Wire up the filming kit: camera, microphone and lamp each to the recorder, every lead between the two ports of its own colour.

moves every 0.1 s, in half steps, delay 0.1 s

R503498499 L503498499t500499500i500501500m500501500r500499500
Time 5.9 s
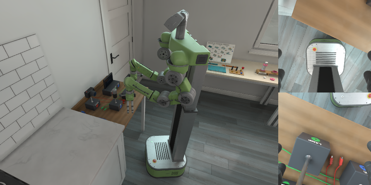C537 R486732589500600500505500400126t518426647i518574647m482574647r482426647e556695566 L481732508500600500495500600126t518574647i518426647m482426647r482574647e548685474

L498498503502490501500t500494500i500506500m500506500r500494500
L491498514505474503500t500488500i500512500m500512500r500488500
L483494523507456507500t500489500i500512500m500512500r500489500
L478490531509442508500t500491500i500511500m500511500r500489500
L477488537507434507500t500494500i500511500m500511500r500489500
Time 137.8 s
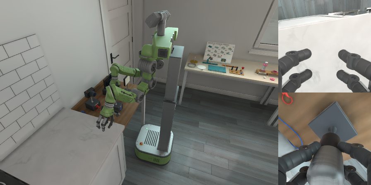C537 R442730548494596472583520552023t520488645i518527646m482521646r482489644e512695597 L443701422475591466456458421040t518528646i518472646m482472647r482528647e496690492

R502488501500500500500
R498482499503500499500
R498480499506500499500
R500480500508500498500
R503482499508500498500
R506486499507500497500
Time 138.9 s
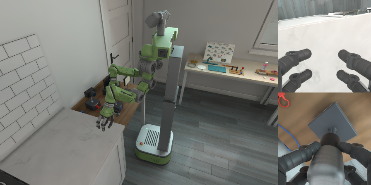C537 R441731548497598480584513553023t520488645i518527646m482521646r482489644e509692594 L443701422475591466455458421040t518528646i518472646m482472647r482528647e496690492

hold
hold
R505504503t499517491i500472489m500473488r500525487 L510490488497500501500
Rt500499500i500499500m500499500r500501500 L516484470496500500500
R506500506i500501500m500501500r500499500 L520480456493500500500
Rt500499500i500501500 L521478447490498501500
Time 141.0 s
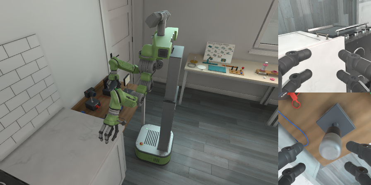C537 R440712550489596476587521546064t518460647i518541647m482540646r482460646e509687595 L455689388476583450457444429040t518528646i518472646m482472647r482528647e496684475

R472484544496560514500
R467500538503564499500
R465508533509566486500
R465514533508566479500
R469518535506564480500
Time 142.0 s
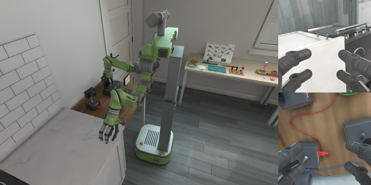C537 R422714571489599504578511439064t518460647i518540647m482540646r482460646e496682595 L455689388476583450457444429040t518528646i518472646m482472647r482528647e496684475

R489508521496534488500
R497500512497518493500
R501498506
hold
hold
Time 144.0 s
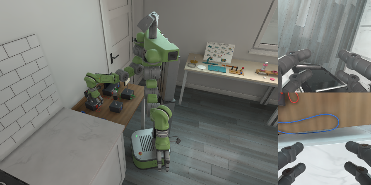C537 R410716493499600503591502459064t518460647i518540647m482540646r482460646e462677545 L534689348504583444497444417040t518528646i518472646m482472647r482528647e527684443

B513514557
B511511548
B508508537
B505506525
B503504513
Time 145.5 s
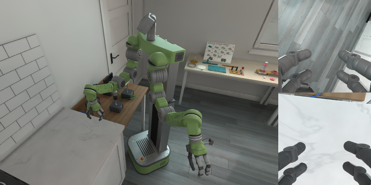C537 R418716460499600503597502475053t518466647i518535647m482535646r482464646e458676521 L573689343516583447516444418040t518528646i518472646m482472647r482528647e545685435

R413498578501550498500t500516495i500477493m500477493r500523494
R402496587501558498500t500503500i500496500m500496500r500503500
R403498595501560498500t500510498i500487497m500487497r500512497
R405500599501562498500t500495502i500508503m500508503r500493503
R406500601502562497500i500506502m500506502
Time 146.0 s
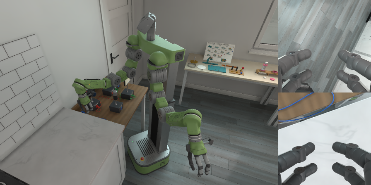C537 R394716480502600504575501434025t518479645i518520645m482520645r482480645e446676530 L573689343516583447516444418040t518528646i518472646m482472647r482528647e545685435

R406498601502562497500
R403494597502560497500
R401490594502558497500
R399492593502558497500
R405502591502558497500
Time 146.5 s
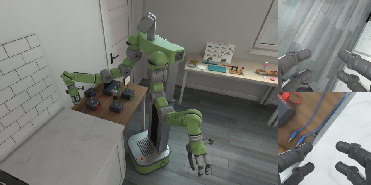C537 R367716506509600503526500403034t518475646i518525647m482525647r482475647e428673539 L573689343516583447516444418040t518528646i518472646m482472647r482528647e546685435

R430538588501556498500
R464578579500552500500
R501608562500542504500
R527618543500530507500
R542620531501522506500
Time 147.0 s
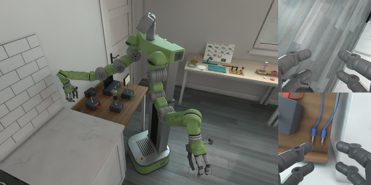C537 R352730527511599498477501403034t518475646i518525647m482525647r482475647e418677550 L573689344516583447516444418040t518528646i518472646m482472647r482528647e546685435

R543612522500516504500
R537596516500512504500
R528576513500508504500
R518554509501504503500
R508532505
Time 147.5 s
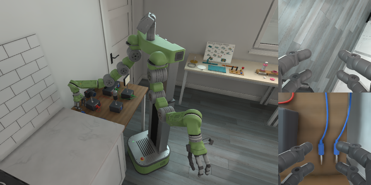C537 R361756533508600497463500407034t518475646i518525647m482525647r482475647e431695556 L573689343516583447516444418040t518528646i518472646m482472647r482528647e546685435

R503512502
hold
hold
hold
R505516503500508500500t500502500i500497500m500497500r500503500e504518500
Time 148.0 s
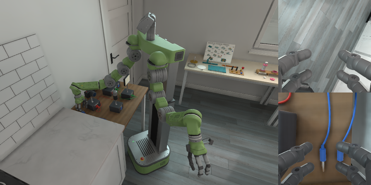C537 R362762533507600498462500408034t518475646i518525647m482525647r482475647e432697556 L573689343516583447516444418040t518528646i518472646m482472647r482528647e546685435

R508532503500514500500t500504500i500495500m500495500r500505500e506520502
R508538503500512500500t500504500i500495500r500505500
R503536502499508502500t500504500i500496500m500496500r500504500
R505536503t500507498i500489497m500489497r500511497
R503530502t500501500i500499500m500499500r500501500
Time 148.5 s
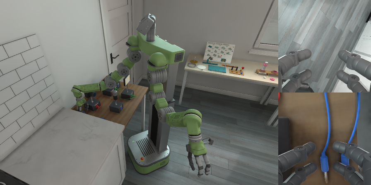C537 R363771533506600497454500411024t518480646i518520647m482520646r482480647e433700556 L573689343516583447516444418040t518528646i518472646m482472647r482528647e546685434

R501522503t500505499i500492498m500492498r500508498
R501516503t500498501i500504501m500504501r500496501
R501508503
Rm500506502r500494502
Rm500507503
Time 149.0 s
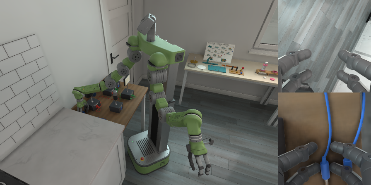C537 R363775533505600497454500411020t518481646i518518646m482515645r482485645e433699556 L573689343516583447516444418040t518528646i518472646m482472647r482528647e546685434

Rr500493503
Rt500502500i500498500m500503502r500497502
Rt500504500i500496500m500498501r500501501
R505508503499500497500i500496500m500498501r500502501
Rt500504500i500496500m500497501
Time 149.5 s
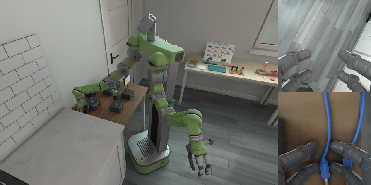C537 R363775533505600497454500411017t518484646i518516646m482515646r482484646e433700556 L573689343516583447516444418040t518528646i518472646m482472647r482528647e546685434

Rt500504501i500496501m500497501r500503501
Rt500504500i500496500m500496500r500504500
Rt500505500i500495500m500495500r500504500
Rt500505500i500494500m500495500r500502500
Rt500505500i500495500m500501500r500500501
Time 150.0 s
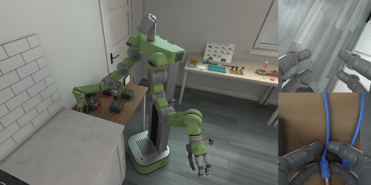C537 R363775533505600497454500411005t518490646i518511647m482513647r482486647e433699556 L573689343516583447516444418040t518528646i518472646m482472647r482528647e546685434

Rt500505500i500494500m500501500r500499500
Rt500505500i500494499r500501500
Rt500505500i500493499r500500501
R505508503t500502499i500496498m500499500r500501500
R505502503t500511495i500483492m500486495r500514495
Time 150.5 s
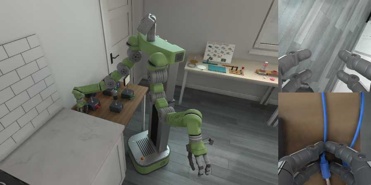C537 R363775533505600497454500411000t518495648i518507648m482514646r482486646e433699556 L573689343516583447516444418040t518528646i518472646m482472647r482528647e546685434

R505494503t500520488i500471482m500473487r500527487
R504480505t500525484i500463475m500466480r500534480
R502468504
R503464502
R502468501
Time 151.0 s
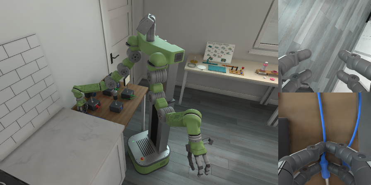C537 R363770533506600497454500411000t518497646i518507648m482511645r482488646e434700556 L573689343516583447516444418040t518528646i518472646m482472647r482528647e546685434

R502482501
hold
R501498503
hold
R501498503 L502496504
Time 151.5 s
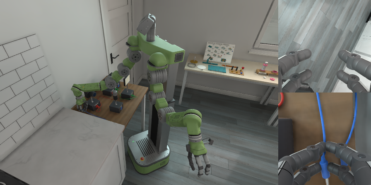C537 R363767533506600497454500411000t518497646i518507648m482511645r482488646e434700556 L573689343516583447516444418040t518528646i518472646m482472647r482528647e546685434

R501488503e498488499 L502488504e500490500
R501472503e498472499 L502472504e498474499
R501460503e498460499 L501458503e498460499
R503456502e500458500 L501454503e498458499
R502460501e498458499 L501458503e498460499
